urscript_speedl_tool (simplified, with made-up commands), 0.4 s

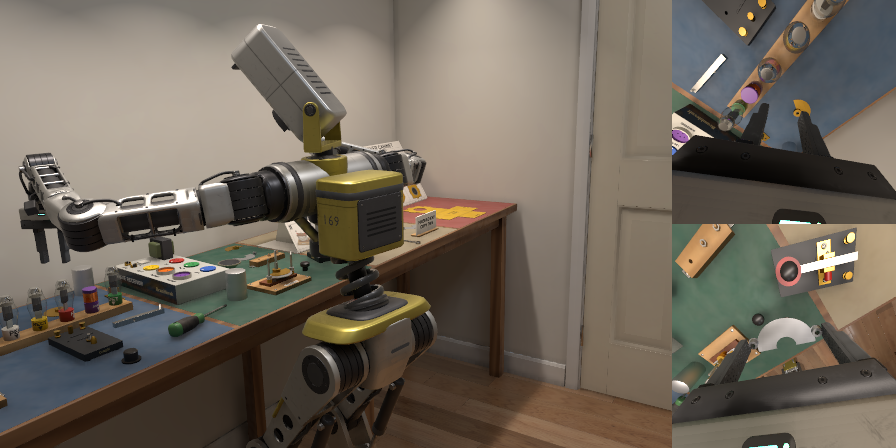R -56 354 1707, 0 100 1, 88 0 48, 100. L -661 345 1337, 1 100 0, -99 1 13, 42. Base. Camera 501, -1 21 98, 100 4 0

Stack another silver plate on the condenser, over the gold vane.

right: speedl(in_tool([-0.021, -0.104, 0.001, 0.03, 0.04, -1.91]), a=5)
right: rq_move(43)
left: speedl(in_tool([-0.128, 0.110, 0.127, 0.00, 0.00, 1.00]), a=5)
left: rq_move(158)
set_base([0.000, 0.000, 0.000])
